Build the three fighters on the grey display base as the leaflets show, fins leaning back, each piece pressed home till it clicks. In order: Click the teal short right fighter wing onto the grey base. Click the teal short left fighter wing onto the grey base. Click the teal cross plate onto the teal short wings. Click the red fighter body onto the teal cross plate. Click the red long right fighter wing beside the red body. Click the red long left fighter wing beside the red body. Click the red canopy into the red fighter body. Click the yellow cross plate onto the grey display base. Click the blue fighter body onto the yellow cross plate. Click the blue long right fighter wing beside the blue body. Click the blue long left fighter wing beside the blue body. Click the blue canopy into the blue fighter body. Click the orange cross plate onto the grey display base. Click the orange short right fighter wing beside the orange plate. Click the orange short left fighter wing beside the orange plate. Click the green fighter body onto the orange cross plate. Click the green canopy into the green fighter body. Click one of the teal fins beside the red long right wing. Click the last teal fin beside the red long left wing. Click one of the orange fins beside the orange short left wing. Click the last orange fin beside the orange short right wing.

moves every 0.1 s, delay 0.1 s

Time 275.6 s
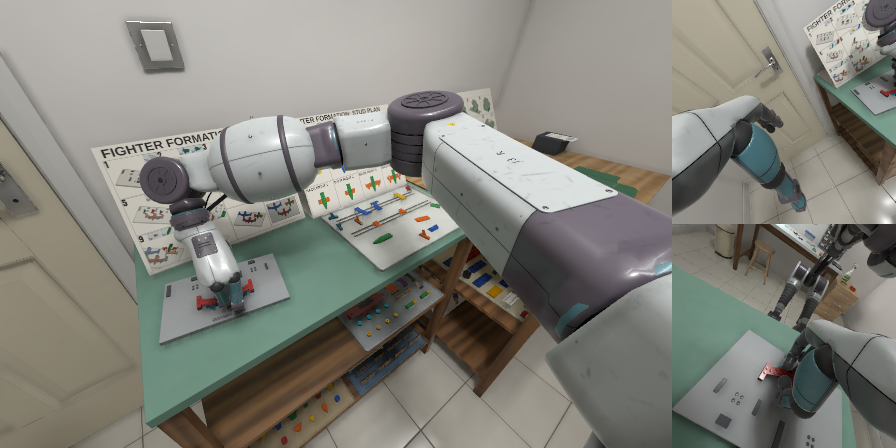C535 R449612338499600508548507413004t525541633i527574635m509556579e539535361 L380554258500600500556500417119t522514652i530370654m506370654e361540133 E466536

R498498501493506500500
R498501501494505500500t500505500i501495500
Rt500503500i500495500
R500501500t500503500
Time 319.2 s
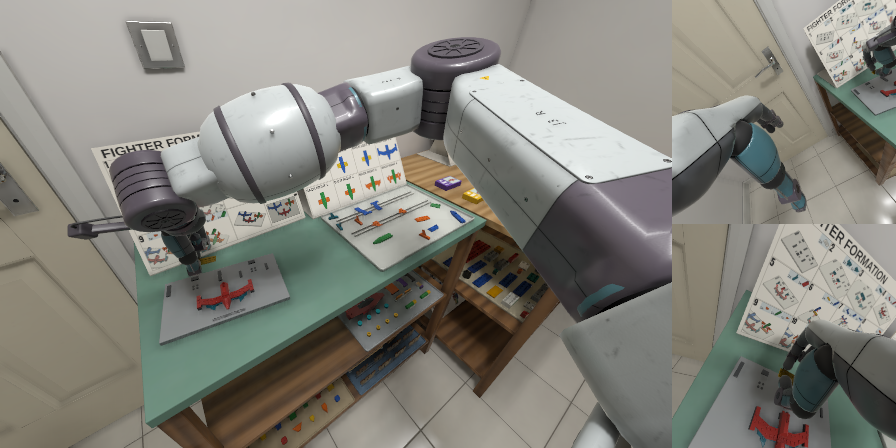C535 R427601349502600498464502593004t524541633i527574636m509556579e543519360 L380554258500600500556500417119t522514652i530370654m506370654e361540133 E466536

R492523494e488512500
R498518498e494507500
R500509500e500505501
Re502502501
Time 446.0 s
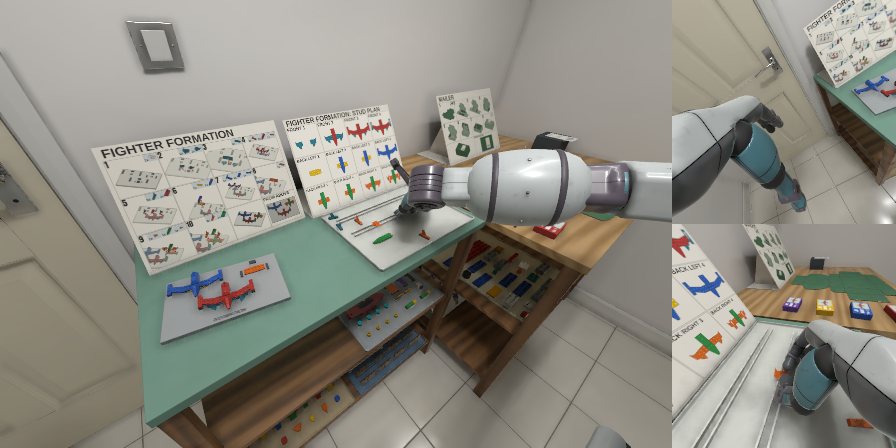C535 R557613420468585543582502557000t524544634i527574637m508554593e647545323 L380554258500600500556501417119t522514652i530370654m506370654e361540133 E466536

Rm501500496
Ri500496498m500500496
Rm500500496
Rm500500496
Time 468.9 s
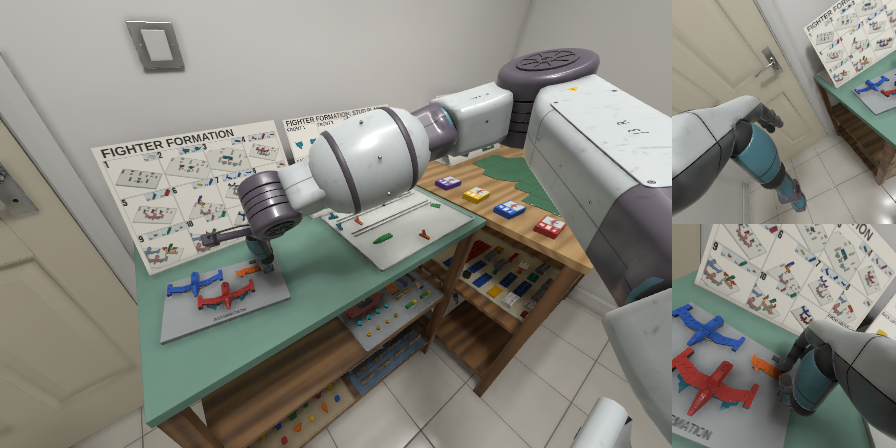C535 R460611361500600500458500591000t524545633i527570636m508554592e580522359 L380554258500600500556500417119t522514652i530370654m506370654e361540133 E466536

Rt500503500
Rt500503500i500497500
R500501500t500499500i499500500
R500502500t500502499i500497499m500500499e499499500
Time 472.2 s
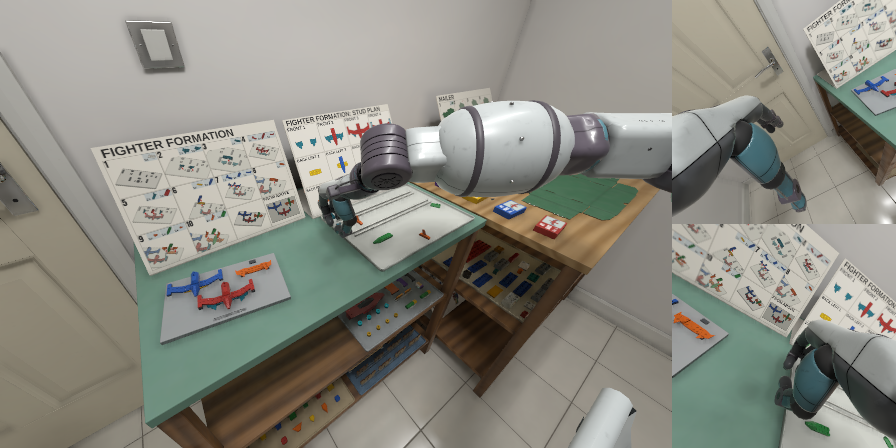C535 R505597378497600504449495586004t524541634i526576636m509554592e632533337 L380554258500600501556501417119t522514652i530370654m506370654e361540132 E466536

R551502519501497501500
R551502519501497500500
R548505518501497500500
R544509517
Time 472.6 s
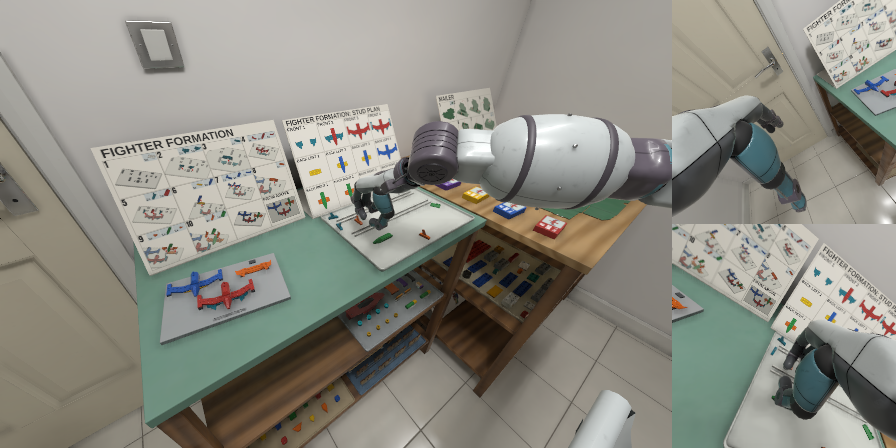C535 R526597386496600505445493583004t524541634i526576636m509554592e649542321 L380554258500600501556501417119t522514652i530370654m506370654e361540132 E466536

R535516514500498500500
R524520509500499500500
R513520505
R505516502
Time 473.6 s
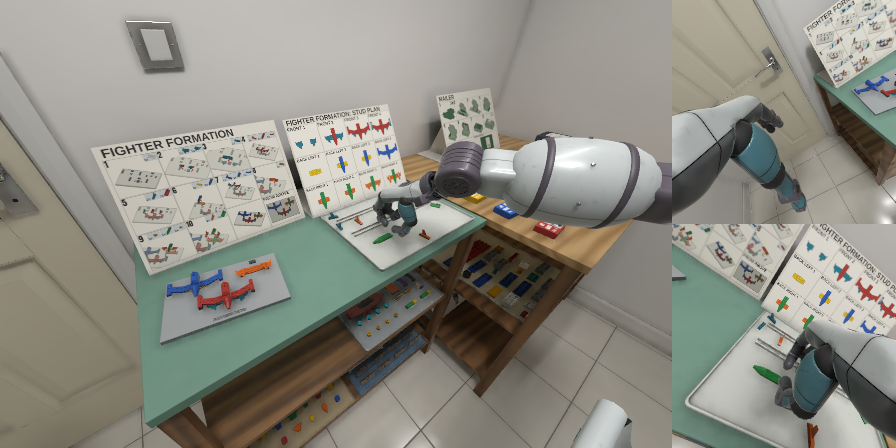C535 R540607391496600506443493582004t524541634i526576636m509554592e657547310 L380554258500600500556500417119t522514652i530370654m506370654e361540133 E466536

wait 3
R498504499
R497507498500499500500
R496511498
R497511499
R498511500
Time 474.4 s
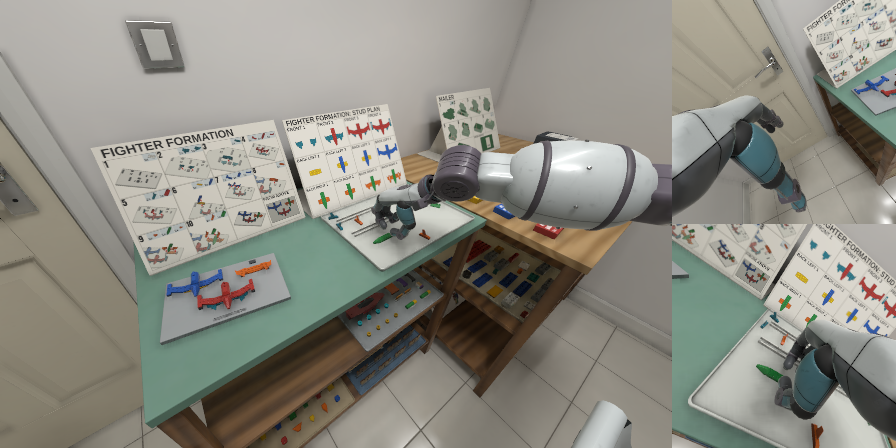C535 R539610390496600506443493582004t524541634i526576636m509554592e657547310 L380554258500600500556500417119t522514652i530370654m506370654e361540133 E466536

R499509500
R500506500
R500503500
hold
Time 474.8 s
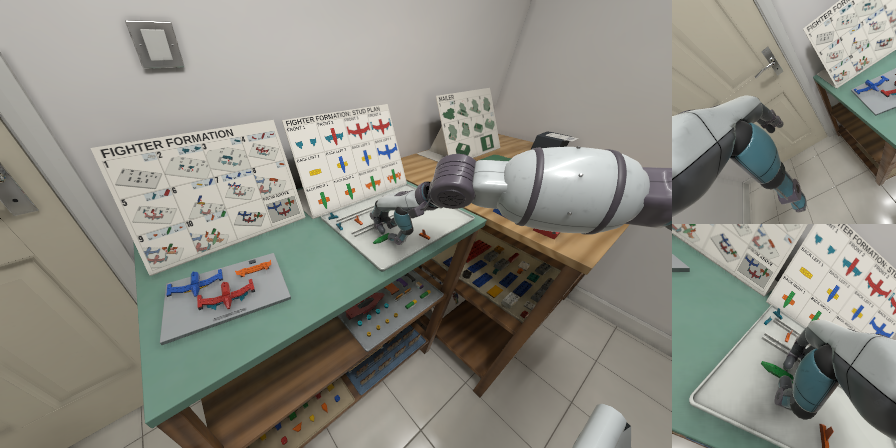C535 R538614390496600506443493582004t524541634i526576636m509554592e656546311 L380554258500600500556500417119t522514652i530370654m506370654e361540133 E466536

hold
Rt500504500i500498500
Rt501507500i501495500
hold
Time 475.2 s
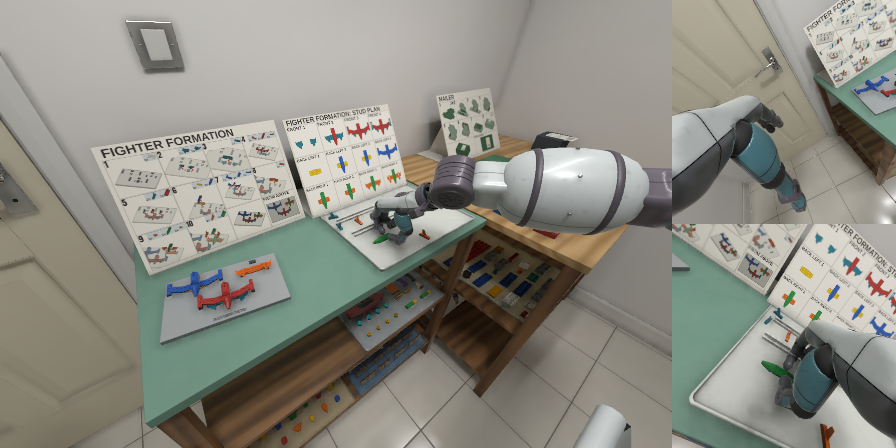C535 R538614390496600506443493582002t524542634i526575636m509554592e656546311 L380554258500600500556500417119t522514652i530370654m506370654e361540133 E466536

Rt500501500i500498500
Rt500502498i500498498
Rt501504497i501495497m500500496
R500501500
hold
Rm500500496
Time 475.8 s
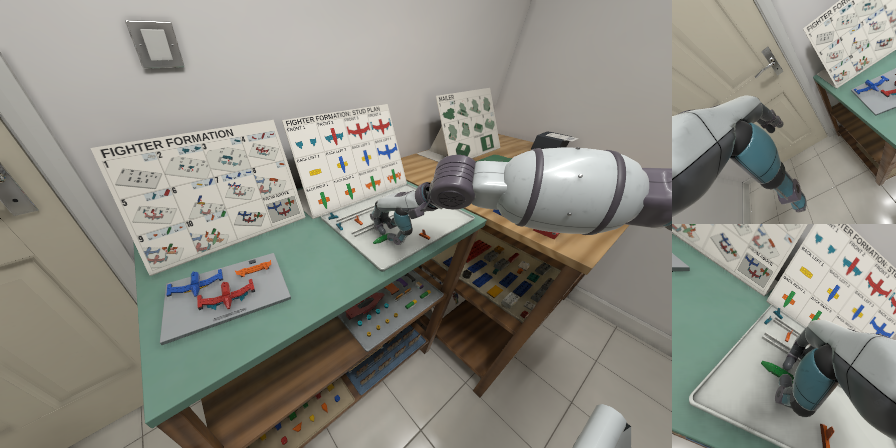C535 R538614390496600506443493582000t524543634i527574636m509554589e656546311 L380554258500600500556500417119t522514652i530370654m506370654e361540133 E466536

Rm500500496
Rm500500496
R500499500m500500496
R499493500
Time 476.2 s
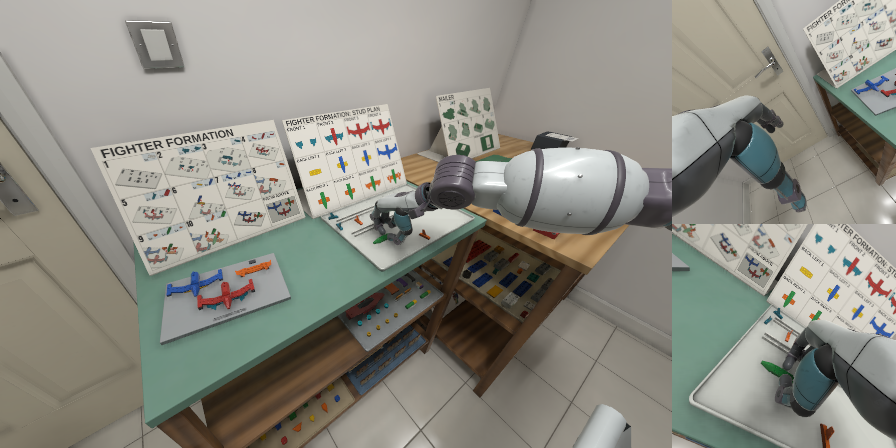C535 R538614390496600506443493582000t524543634i527574636m509554585e656546311 L380554258500600500556500417119t522514652i530370654m506370654e361540133 E466536

R498485500m500500496
R494477498500498500500
R488473496500495500500
R475473492499491500500m500501498
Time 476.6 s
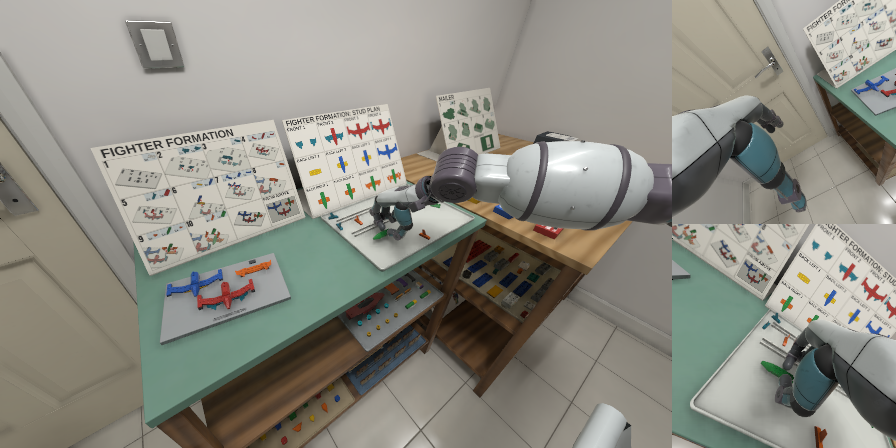C535 R537608390496600506442493581000t524543634i527574636m509554581e656546311 L380554258500600500556500417119t522514652i530370654m506370654e361540133 E466536

R464477488499487499500
R456483486499482499500
R452488484499479499500e476485529 Le499500500
R451493484499477499500e472484532
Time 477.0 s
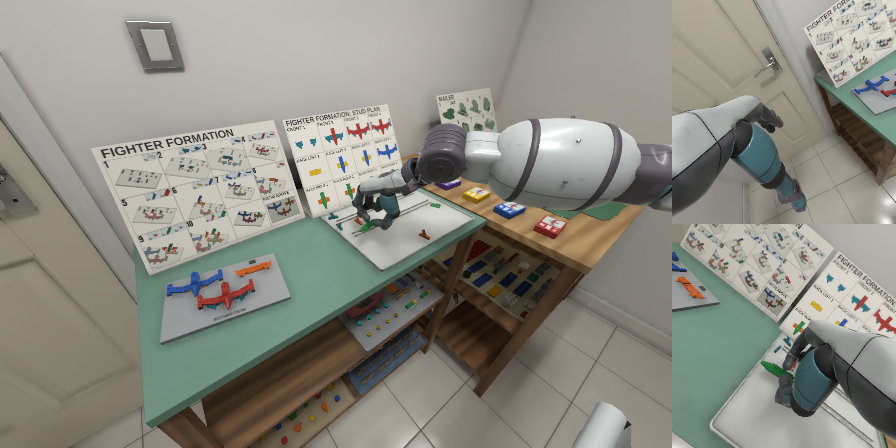C535 R524599386496600505428494569001t524543634i527574636m509555579e650543319 L380554258500600500556500417119t522514652i530370654m506370654e361540133 E466536

R450496484499476499500e469482532 Le499500500
R450500484499474499500e465484532
R450499484499473500500e461484532
R450500484499473499500
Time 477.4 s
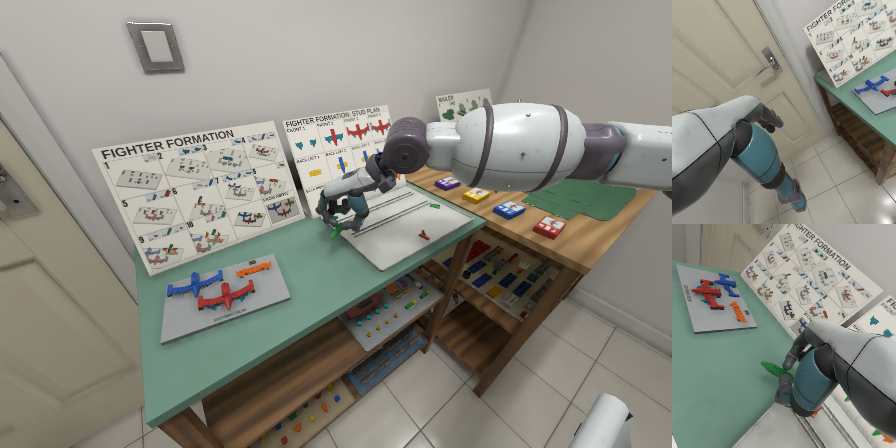C535 R503597379497600502409496540001t524543634i527574636m509555579e637536333 L380555258500600500556500417119t522514652i530370654m506370654e361541133 E466536

R449499484499473499500
R449500484499474499500
R450501484499475499500e450492528
R450501484499476499500e447493526 Le500498498
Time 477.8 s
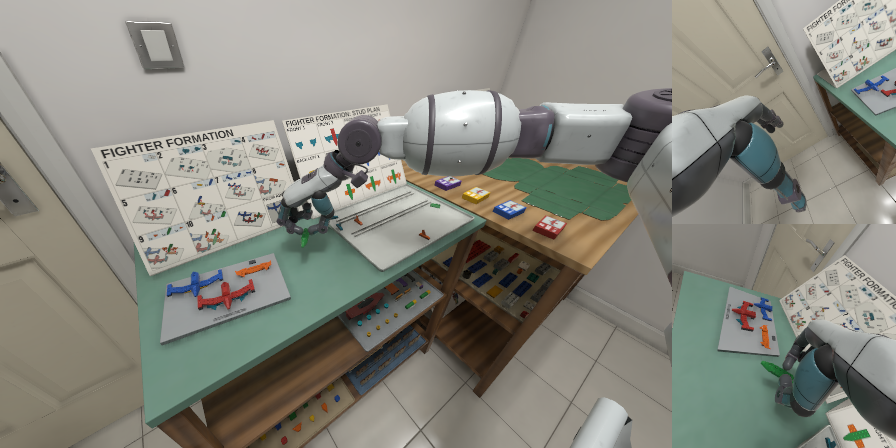C535 R482597372499600501400499503001t524543634i527574636m509555579e618531346 L380554258500600500556500417119t522514652i530370654m506370654e361541133 E466536

R450502484500478499500e446496524
R453508484500481500500e448501520
R458514486500485500500e453504516
R469518490500490500500
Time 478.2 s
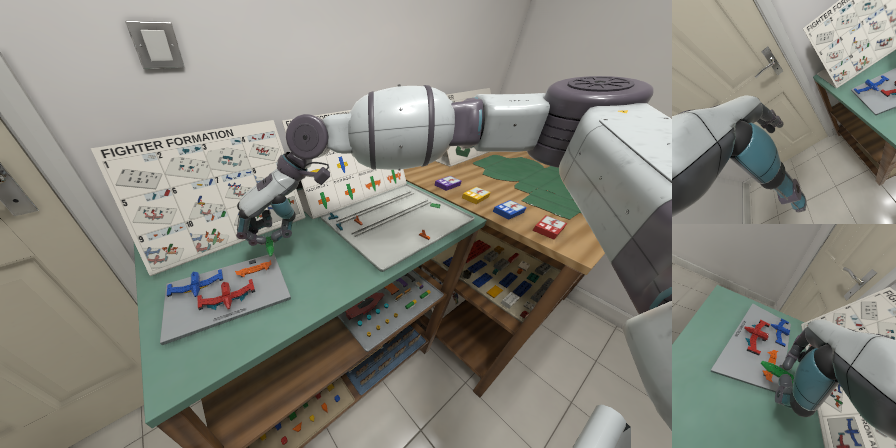C535 R462598365500600500404500471001t524543634i527574636m509555579e595529356 L380554258500600500556500417119t522514652i530370654m506370654e361541133 E466536

R480522493500493500500
R491520497
R498516499
R501509500
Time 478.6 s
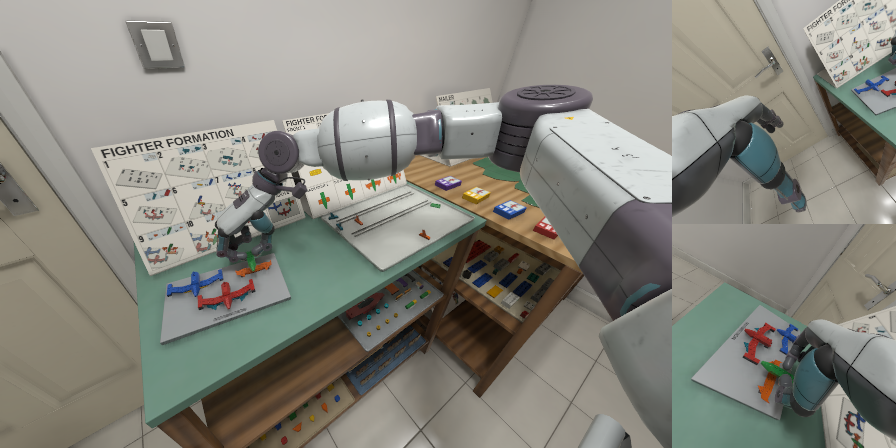C535 R452606362501600500408501460001t524543634i527574636m509555579e584533360 L380554258500600500556500417119t522514652i530370654m506370654e361541133 E466536

hold
hold
hold
hold
hold
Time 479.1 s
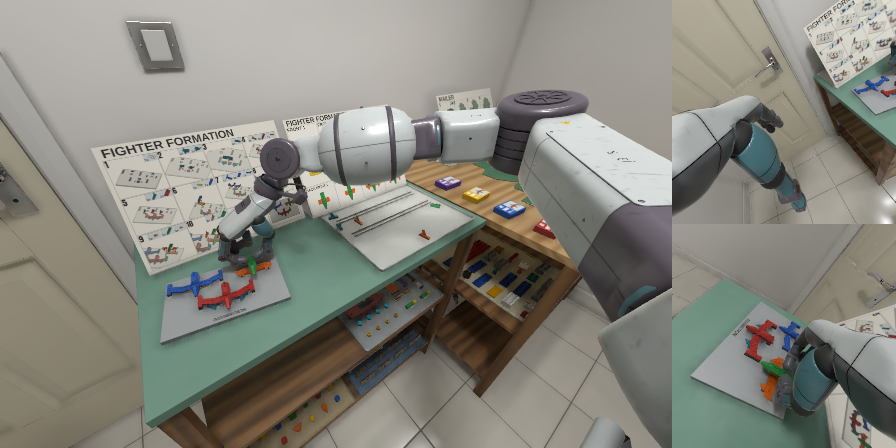C535 R452609362500600500408500460001t524543634i527574636m509555579e584534360 L380554258500600500556500417119t522514652i530370654m506370654e361541133 E466536

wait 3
R500503502498498503500
R500506503496496505500
R501508503497497504500
R500505502
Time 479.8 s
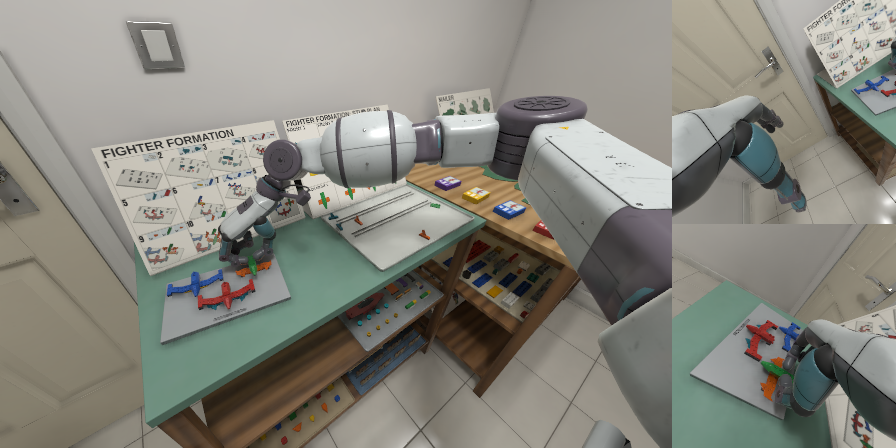C535 R452610362497600498409496458001t524543634i527574636m509555579e585537360 L380554258500600501556501417119t522514652i530370654m506370654e361541133 E466536

R500504500
R500503500
R501503500
hold
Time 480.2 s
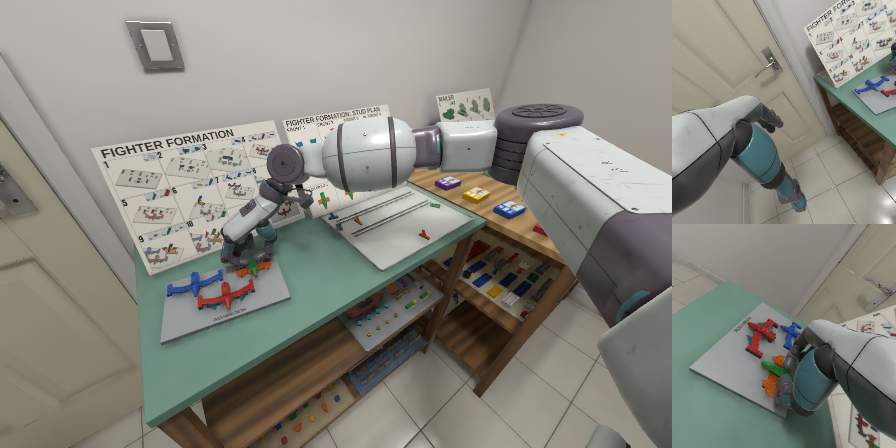C535 R452612363495600497410494457001t524543634i527574636m509555579e585539360 L380554258500600500556501417119t522514652i530370654m506370654e361541133 E466536

R501502500
R500502499
R499502499
hold
R499502500e499496500
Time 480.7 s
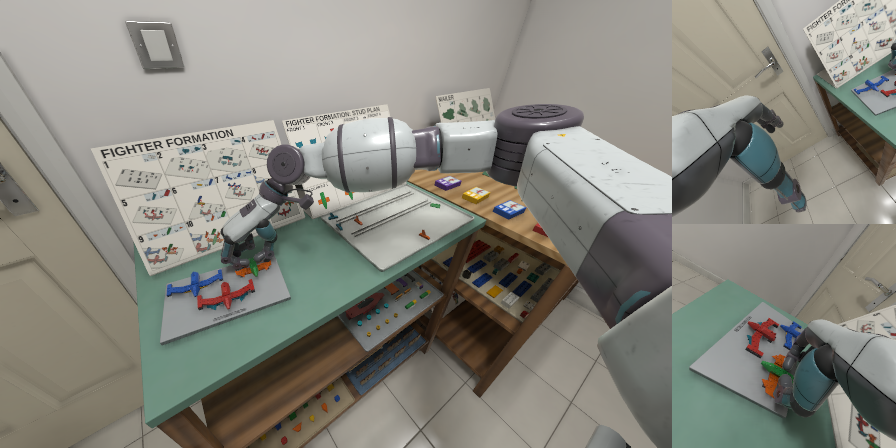C535 R452612363495600497410494457001t524543634i527574636m509555579e585539360 L380554258500600500556501417119t522514652i530370654m506370654e361541133 E466536

R500502501e500498500
Re500499500
R500502500
hold
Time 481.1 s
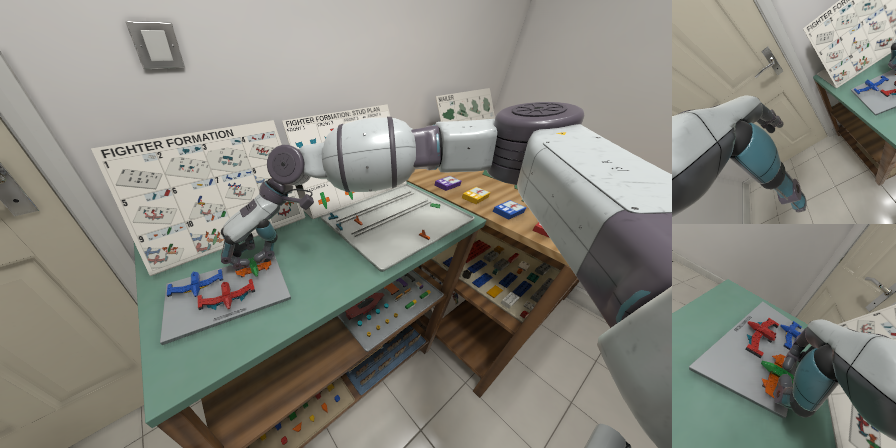C535 R452612363495600497410494457001t524543634i527574636m509555579e585539360 L380554258500600500556501417119t522514652i530370654m506370654e361541133 E466536

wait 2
R500501500t501507497i501494497
R500500500t500505498i500496498
Rt500502499i500498499
Rt500499500i500501500
R500497500
R500495499t500501499i500499499m499499514
R501496495502500498500t500504498i500496498m500499512
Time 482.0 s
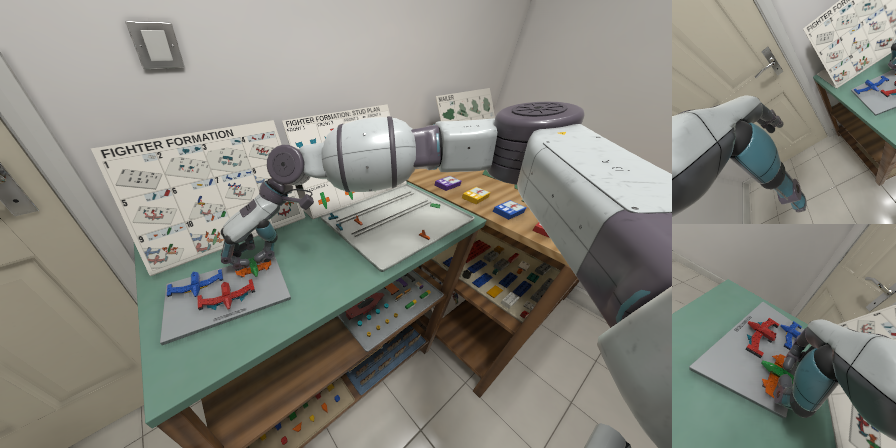C535 R452612363495600497410494457002t524542634i527574635m509555579e585539360 L380554258500600500556500417119t522514652i530370654m506370654e361541133 E466536

R503499492503501495500t501506497i501494497m500500506
R502500494503501496500t500502501i500498501m500501504
Rt500502501i500497502
R500501500t499502502i500498502
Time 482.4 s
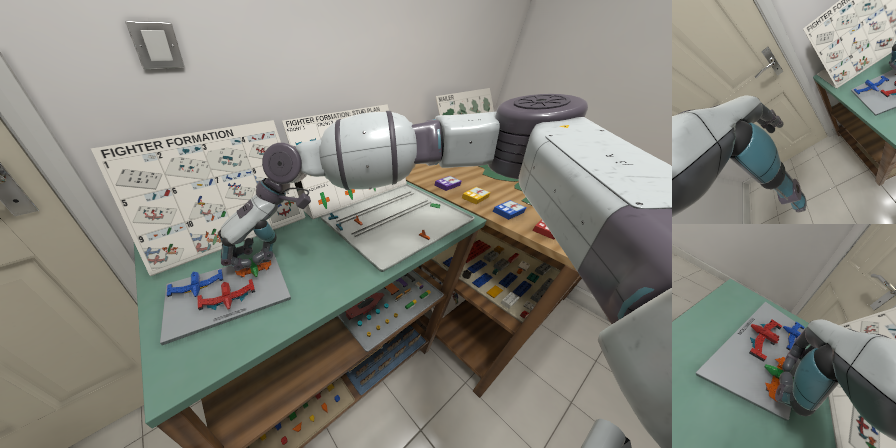C535 R453611361500600500409500458000t525547632i528570633m509554589e584536360 L380554258500600500556500417119t522514652i530370654m506370654e361541133 E466536

R500502500t500503500i501495500
R501505500t500504500i500500499
R501508500t500500499i500498499
R502511500t500502498i500497498m500500498
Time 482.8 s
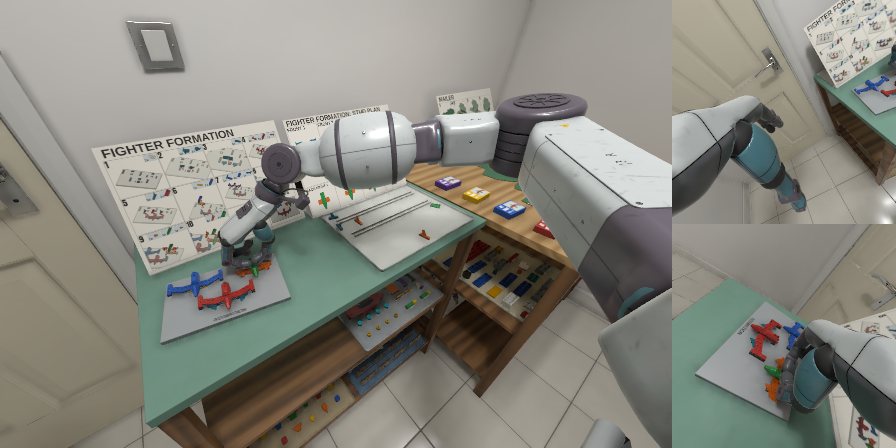C535 R453611360500600500409500458000t524549633i528568635m509555593e584536360 L380554258500600500556501417119t522514652i530370654m506370654e361541133 E466536

R501512500t501503497i501494498m500499496
R502511500t501504498
Rm500500496
Rm500500496
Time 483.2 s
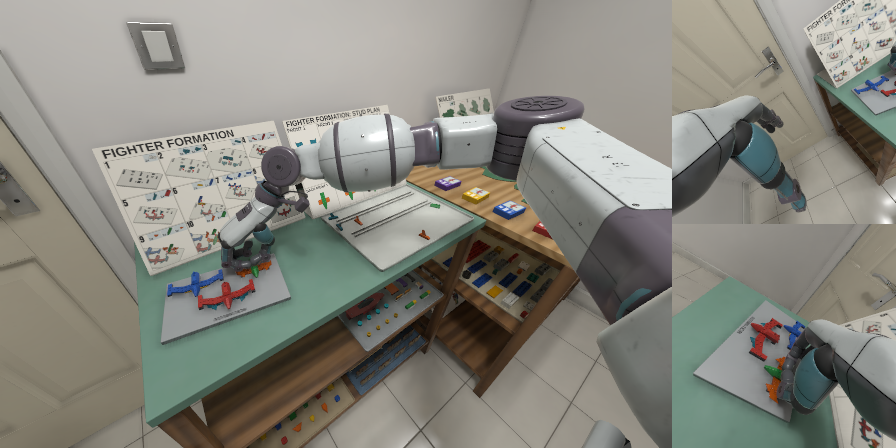C535 R452612361499600500409500458000t524551631i528567633m509554589e584537360 L380554258500600501556501417119t522514652i530370654m506370654e361541133 E466536

Rm500500496
Rm500500496
hold
Rm500500496
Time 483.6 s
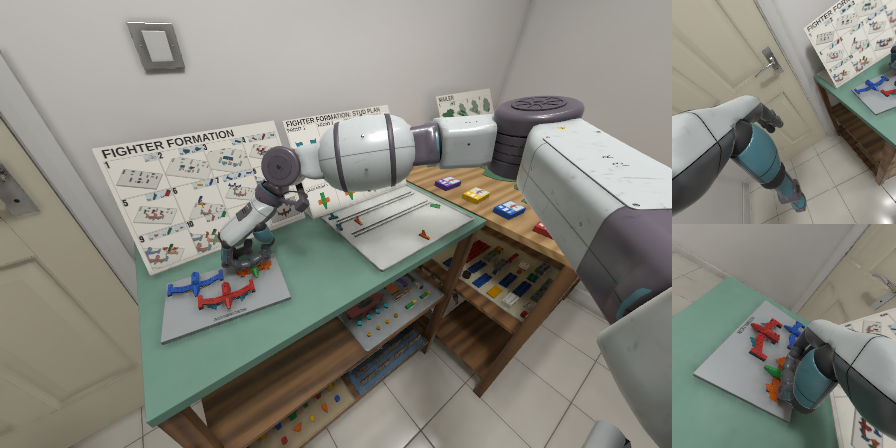C535 R452612361499600500409500458000t524551631i528567633m509554585e584537360 L380554258500600501556501417119t522514652i530370654m506370654e361541133 E466536

R503506500
R503503500e500499500
R503502500t500500501i500498500m500500501e502497500 Le501497499
Rt500496501i500502501m500500507
